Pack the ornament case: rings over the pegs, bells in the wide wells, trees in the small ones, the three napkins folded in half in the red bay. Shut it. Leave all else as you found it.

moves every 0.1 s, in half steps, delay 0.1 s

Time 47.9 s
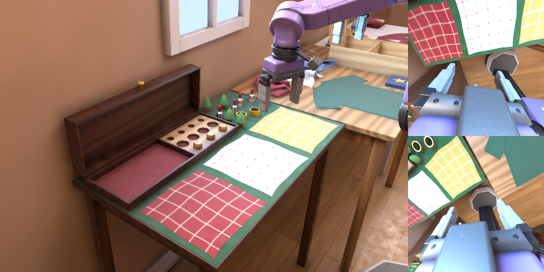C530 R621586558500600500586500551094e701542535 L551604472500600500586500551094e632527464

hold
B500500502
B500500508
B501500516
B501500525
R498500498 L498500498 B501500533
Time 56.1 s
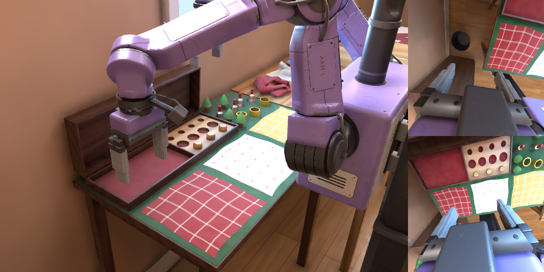C530 R502586506500600500560500580094e585542516 L471604400500600500560500580094e549527424

R524526538500500500463
R531532549
R540540560
R546546569
R551552577
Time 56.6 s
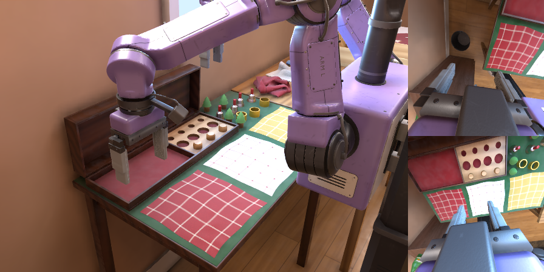C530 R507591514500600500560500580053e591539522 L471604400500600500560500580094e549527423

R553554581e551492559
R554556584e550498561
R554556584e549502559
R554558584e547506555
R554556584e547508553
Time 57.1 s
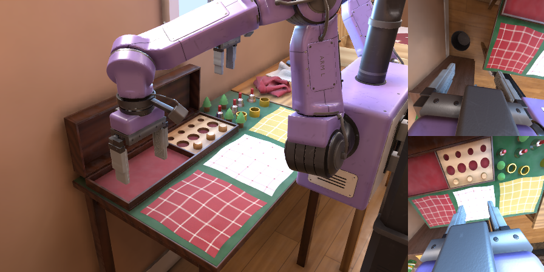C530 R518603531500600500560500580053e602538534 L471604400500600500560500580094e549527423

R554556584
R554556584
R554558584
R555558582
R555558582e542524548
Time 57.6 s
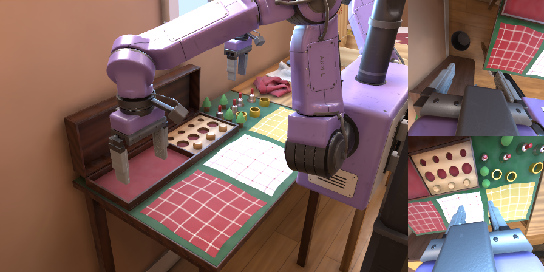C530 R530615549500600500560500580053e611540545 L471604400500600500560500580094e549527423

R554556584
R554556584
R554556584
R553556579
R549554573e535532535
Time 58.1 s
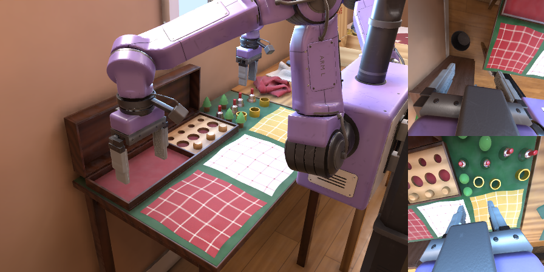C530 R543629569500600500560500580053e621546556 L471604400500600500560500580094e549527423

R542556562
R533558551
R524558538
R517556528
R510552517
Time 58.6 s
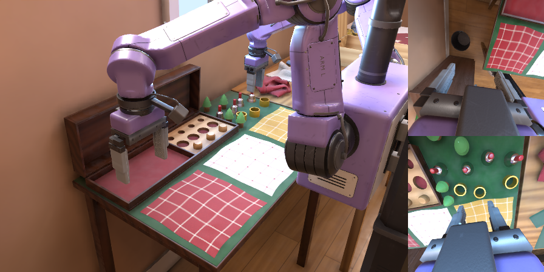C530 R550640580500600500560500580053e625552561 L471604400500600500560500580094e549527423

R505546509
R504540504e497518512
R502530502
R500518500
hold
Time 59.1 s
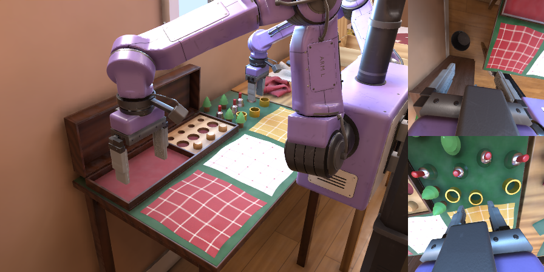C530 R552650583500600500560500580053e623556564 L471604400500600500560500580094e549527423

hold
hold
hold
R500512500
R500526500
R500540500
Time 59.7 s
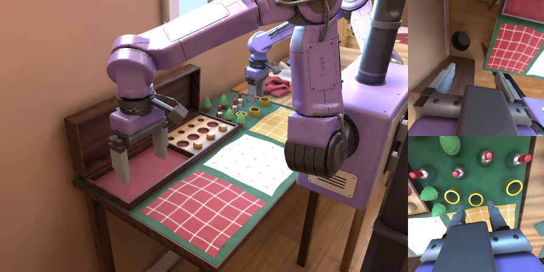C530 R551651582500600500560500580053e623556564 L471604400500600500560500580094e549527424

R500548500
R500550498
R500548498
R500542498
R500534500
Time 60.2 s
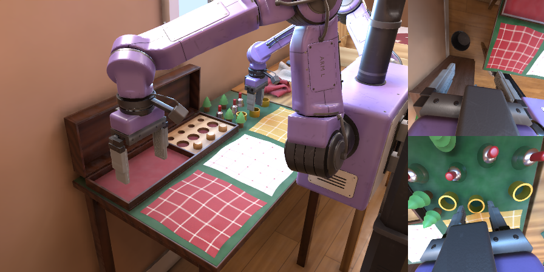C530 R551662582501600500560500580053e618560566 L471604400500600500560500580094e549527424

R500528500
R500520500e499512508
R500512498
hold
R500502500
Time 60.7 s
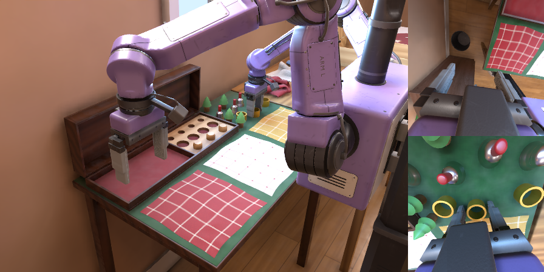C530 R551667582500600500560500580053e617562567 L471604400500600500560500580094e549527424

hold
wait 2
R502500500500500500496
hold
hold
R500500500500500500496
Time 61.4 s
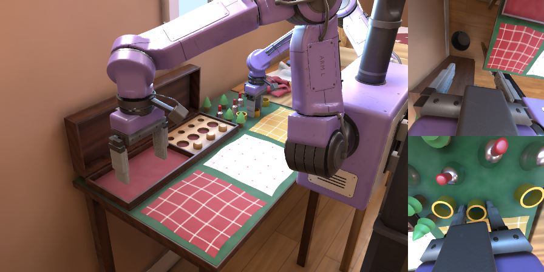C530 R552667582500600500560500580049e618562567 L471604400500600500560500580094e549527424

hold
R500500500500500500496
hold
R500500500500500500496
hold
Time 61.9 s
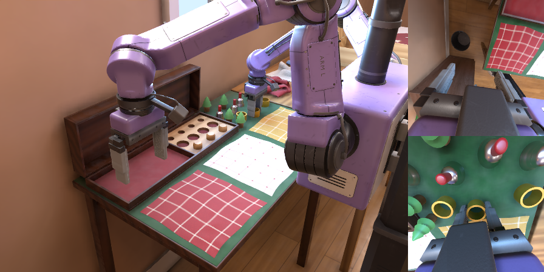C530 R552667582500600500560500580041e618563567 L471604400500600500560500580094e549527424

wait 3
R500484500
R500466500
R500444498
R500428498
R495412491
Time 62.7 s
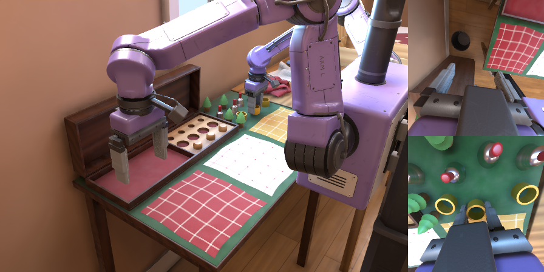C530 R552662582500600500560500580041e619560566 L471604400500600500560500580094e549527424

R486406483e518466480
R464424458500500500500
R446450435
R430476417
R424492408e433486469
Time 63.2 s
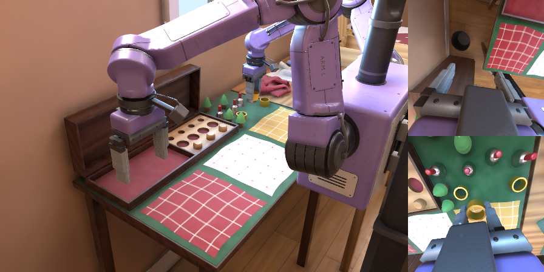C530 R545645575500600500560500580041e617552560 L471604400500600500560500580094e549527424

R423500404
R423502404
R423502406
R423502404e428504459
R423502404e430508459
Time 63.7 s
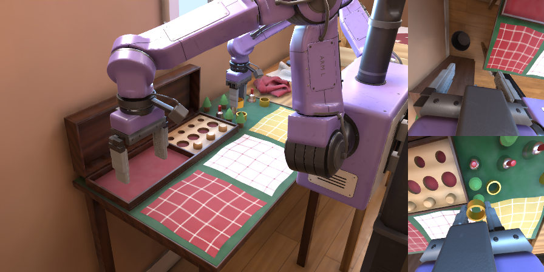C530 R529645554501600500560499580041e601550551 L471604400500600500560500580094e549527424

R423502406
R425502406
R425502406
R426502409
R428500413e438526450
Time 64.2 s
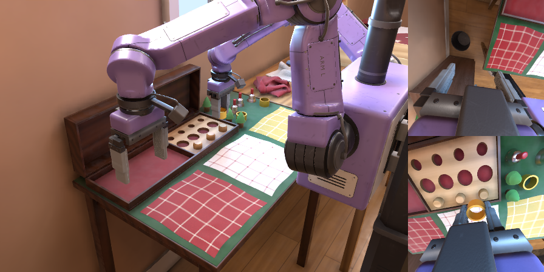C530 R514646536501600500560499580041e588553542 L471604400500600500560500580094e549527424

R433502419
R441504426
R450516437
R459528448
R471538467
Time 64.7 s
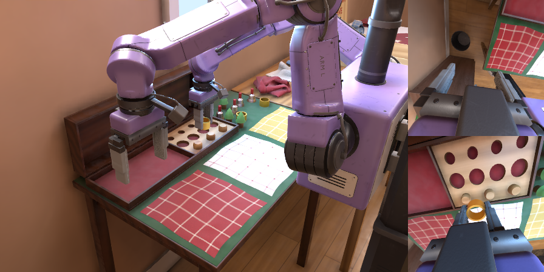C530 R499647518501600500560499580041e574560530 L471604400500600500560500580094e549527424

R484542480
R493538491
R498532498
R500520500
hold
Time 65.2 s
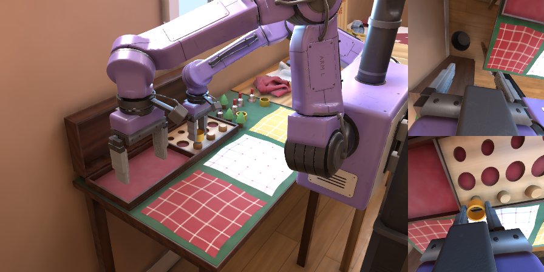C530 R496655514500600500560500580041e571564528 L471604400500600500560500580094e549527424

hold
hold
R500506500
R500514500
R500520500
R500522500
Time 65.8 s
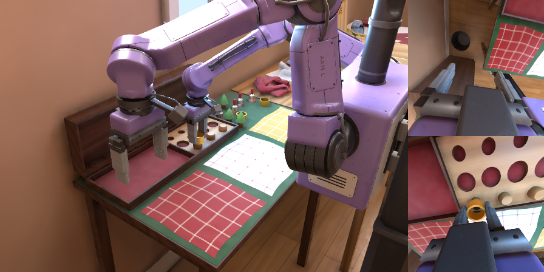C530 R496657514500600500560500580041e570566528 L471604400500600500560500580094e549527424

R500522500
R502522500
R500518500
R500516500
Re499510508
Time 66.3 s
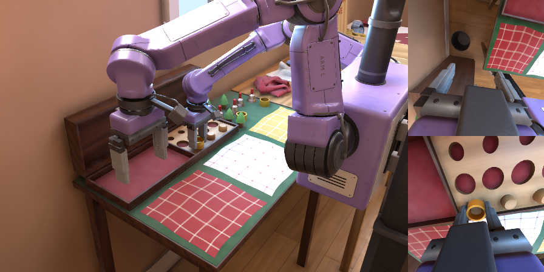C530 R496662514500600500560500580041e569568527 L471604400500600500560500580094e549527424

hold
hold
hold
hold
R500502500500500500511
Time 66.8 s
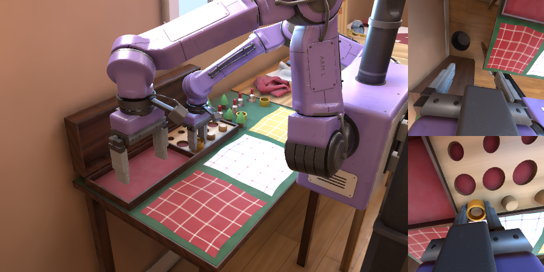C530 R496662514500600500560500580041e569569528 L471604400500600500560500580094e549527424

hold
hold
hold
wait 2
R502486500
R502470500
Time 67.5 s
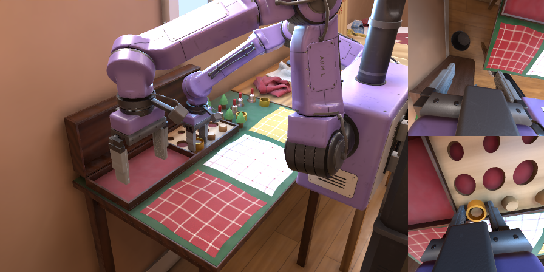C530 R496662514500600500560500580052e569569528 L471604400500600500560500580094e549527424

R502450502
R506438505
R516432522
R532436541
R548454565
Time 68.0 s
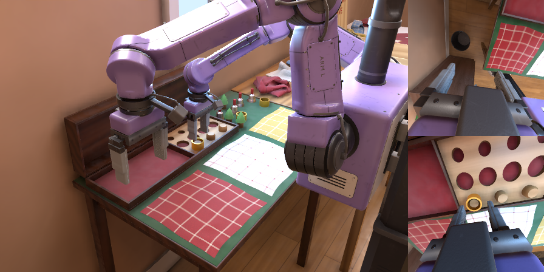C530 R497651516500600500560500580052e572563529 L471605399500600500560500580094e549527424

R561476580
R568492591e560472562
R569500593e562478564
R569500593e563484560
R570500591e563486554
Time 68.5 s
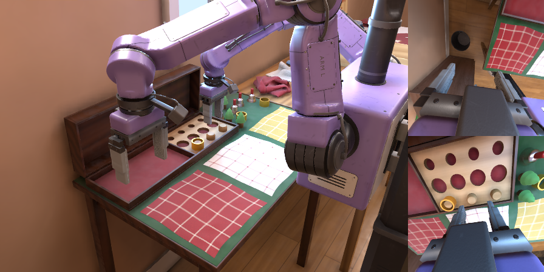C530 R510647534500600500560500580052e584555540 L471604400500600500560500580094e549527423

R571500593
R572500591
R569500593
R569500593
R569500593e568504543
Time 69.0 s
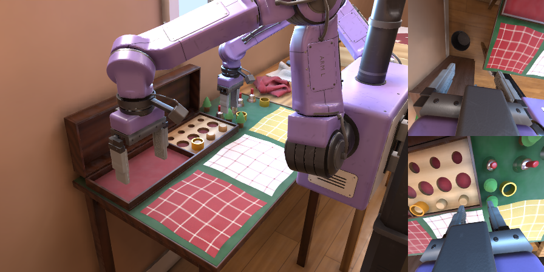C530 R525647554500600500560500580052e598552551 L471604400500600500560500580094e549527423

R570500591e568508543
R572500591e569510539
R569500593e565512534
R570500591
R570500591
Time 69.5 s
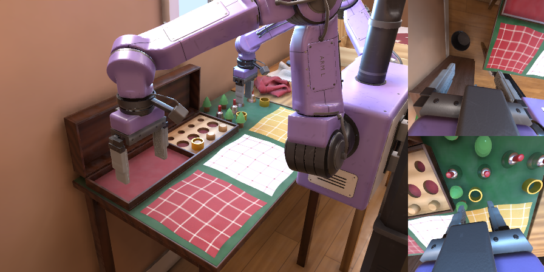C530 R542647576500600500560500580052e616554561 L471604400500600500560500580094e549527423

R570500591
R569500593e558522524
R569500593
R568502591
R562514582
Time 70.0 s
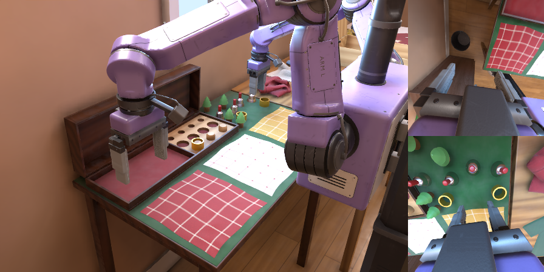C530 R557647596500600500560500580052e628559566 L471604400500600500560500580094e549527423

R553526571
R539546550e516532520
R523560530
R511566513
R504562504
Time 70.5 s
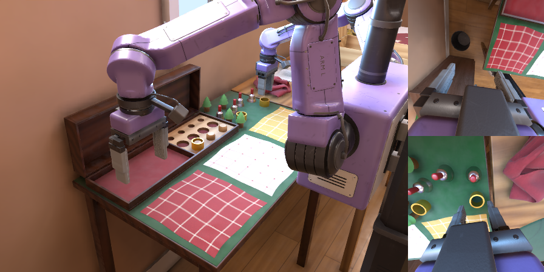C530 R564655606500600500560500580052e631564569 L471604400500600500560500580094e549527423

R500552500
R500544500
R500534500
R500526500
hold
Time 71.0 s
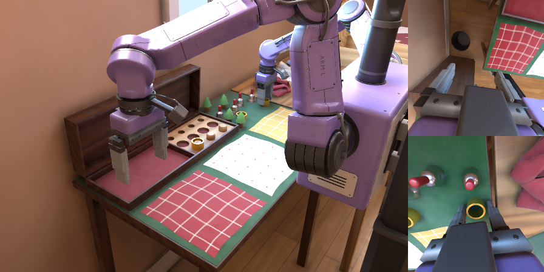C530 R565666606500600500560500580052e628568571 L471604400500600500560500580094e549527424

R500506500
hold
hold
R500500500500500500496
hold
R500500498500500500496
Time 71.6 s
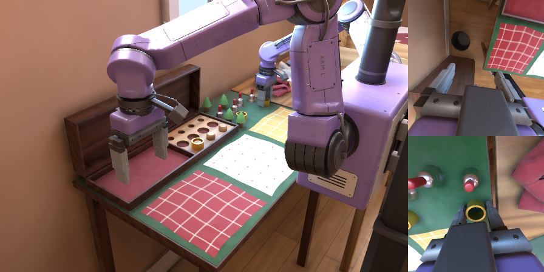C530 R565667606500600500560500580048e628569572 L471604400500600500560500580094e549527424

hold
R500500500500500500496
hold
R500500500500500500496
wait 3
R500484500
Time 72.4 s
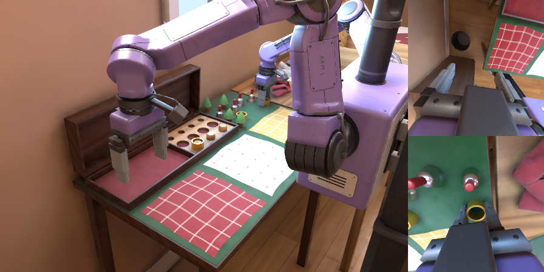C530 R565667606500600500560500580040e628569572 L471604400500600500560500580094e549527424

R500468500e515492495
R500446500
R500430498
R495412493
R488406483
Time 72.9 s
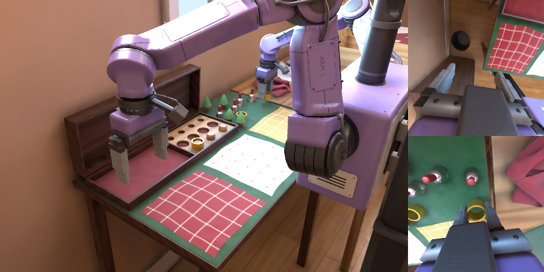C530 R565658606500600500560500580040e630566570 L471604400500600500560500580094e549527423

R470424459e498462480
R450448433e482468482
R436476414
R429490407
R429500405
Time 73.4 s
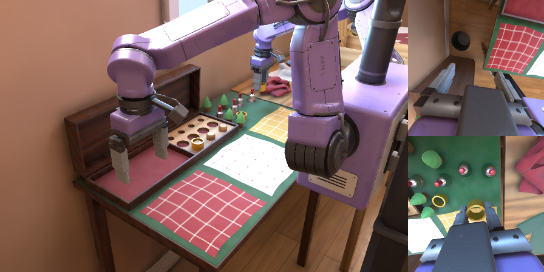C530 R556645594500600500560499580040e629558566 L471604400500600500560500580094e549527424

R427502403
R429502403e442484476
R429502403
R429502405
R429500405
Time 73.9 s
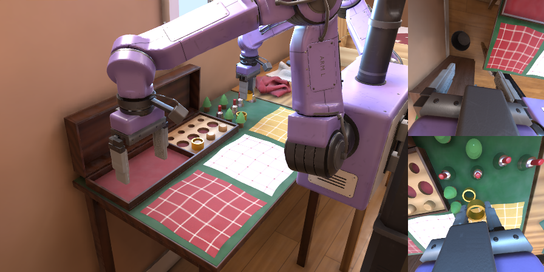C530 R539645572501600500560499580040e613553559 L471604400500600500560500580094e549527424

R427500403e433494465
R427500403
R427502403
R429502405
R431500407
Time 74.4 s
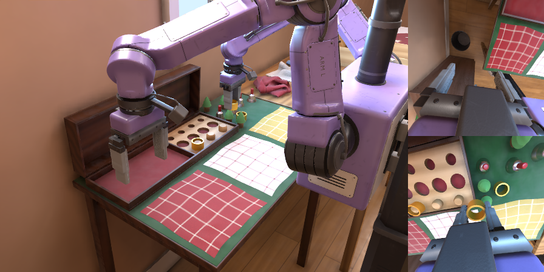C530 R523645551501600500560499580040e597552550 L471604400500600500560500580094e549527424

R434502409e440510458
R440502416
R445506426
R454516439
R463530450
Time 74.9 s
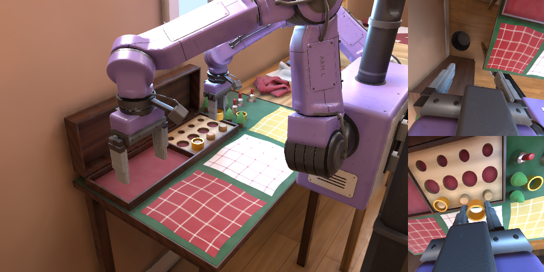C530 R511646535501600500560499580040e587553542 L471604400500600500560500580094e549527424

R475540467
R486542481
R495538491
R498532498
R500520500
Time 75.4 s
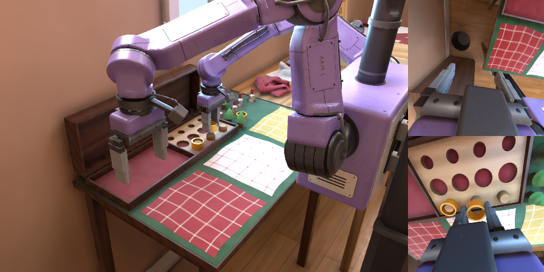C530 R507654529500600500560500580040e580558538 L471604400500600500560500580094e549527424

hold
hold
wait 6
R500508500
R500518500
R500526500
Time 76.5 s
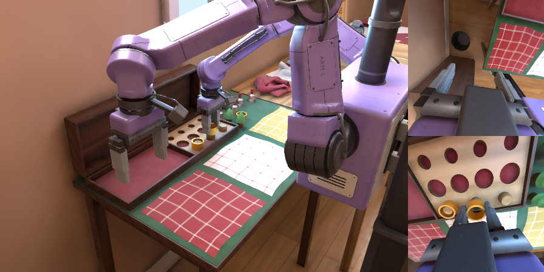C530 R507657529500600500560500580040e579560538 L471604400500600500560500580094e549527424

R500526500e493516507
R500524500
R502520500
R500512500
R500506500
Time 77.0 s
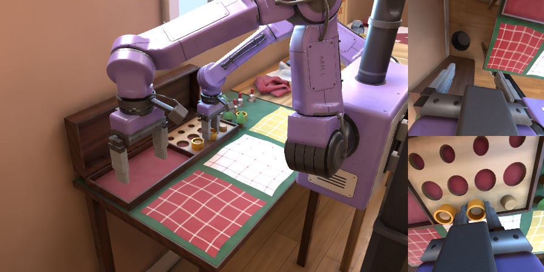C530 R507662529500600500560500580040e578562539 L471604400500600500560500580094e549527424

hold
hold
R500500500500500500511
hold
hold
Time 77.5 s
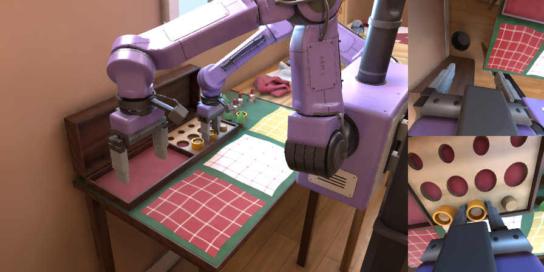C530 R507662529500600500560500580051e577563539 L471604400500600500560500580094e549527424

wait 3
R502484500
R502466500
R500446502
R502432504
R513426515500498500500
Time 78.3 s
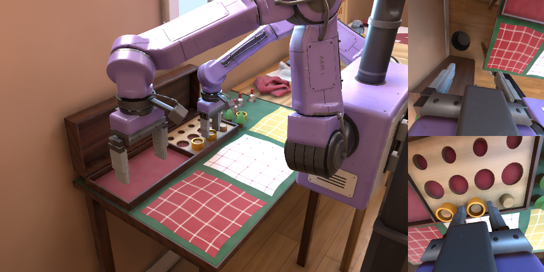C530 R507658529500600500560500580051e579560539 L471604400500600500560500580094e549527424

R523426528500494500500
R525446535500482500500
R521470530500470500500e531496533
R519490528500460500500e525508537
R519498530500458500500
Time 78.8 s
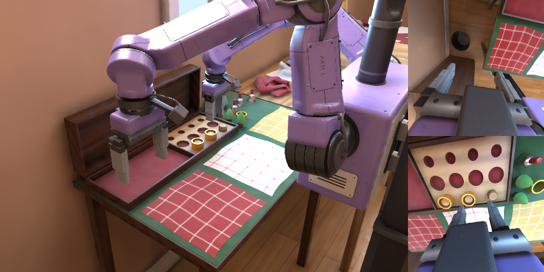C530 R511645534500600500550500586051e587554544 L471604400500600500560500580094e549527423

R527500537500458498500
R530500543500458498500
R534500547500456500500
R534500547500456500500
R534500547500456500500
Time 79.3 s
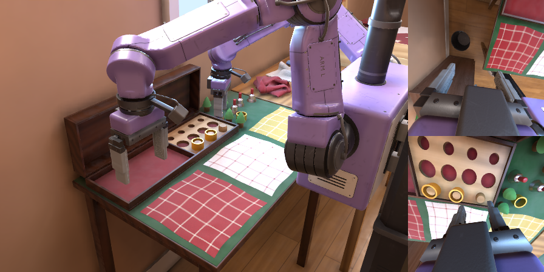C530 R517645543500600500520500598051e594556552 L471604400500600500560500580094e549527423

R534500547500458500500
R534500547500458500500e540516540
R535500550500458500500e541518538
R536500548500458498500e541520536
R534500547502458500500
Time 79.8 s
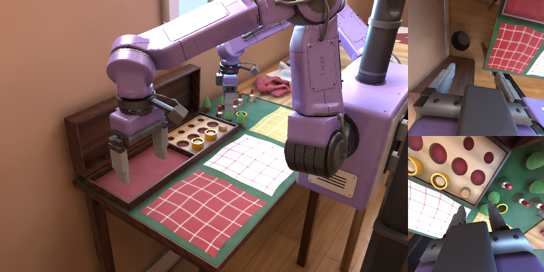C530 R524645553500600499488501599051e603559560 L471604400500600500560500580094e549527423

R534500547502456500500
R534500547500456500500
R534500545500458498500
R530500543500458498500
R525502537502458500500
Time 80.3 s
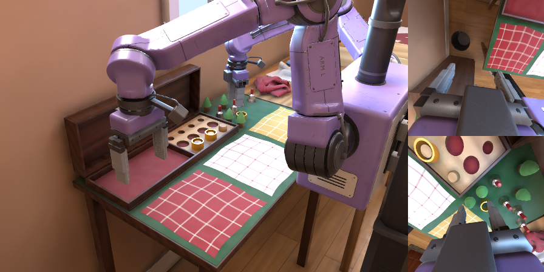C530 R531645564500600500457500590051e612563566 L471604400500600500560500580094e549527423

R521506530500458500500
R523518530500466500500
R525532533500476500500e522530520
R519552528500486500500e512534519
R512568519e500536516
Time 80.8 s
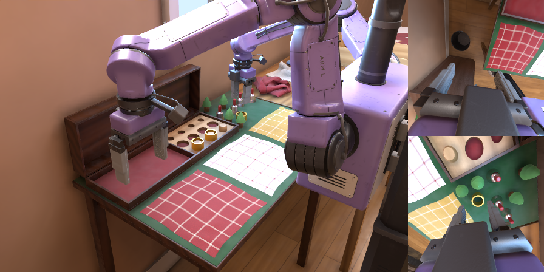C530 R536647570500600500436500577051e616567569 L471604399500600500560500580094e549527423

R505572509e491528509
R502568502e487528507
R500556500e487522505
R500548500e489520505
R500536500e492516503
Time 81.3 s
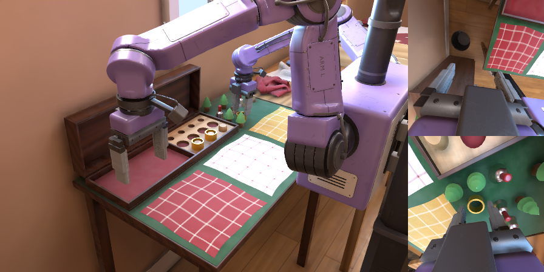C530 R537661572500600499434501575051e615573571 L471605400500600500560500580094e549527424

R500528500
R500516500
hold
hold
hold
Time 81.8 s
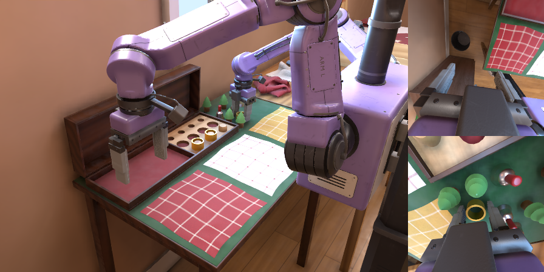C530 R537667572500600500434500575051e613576572 L471604400500600500560500580094e549527423

R500500500500500500496
hold
R500500500500500500496
hold
R502500500500500500496
hold
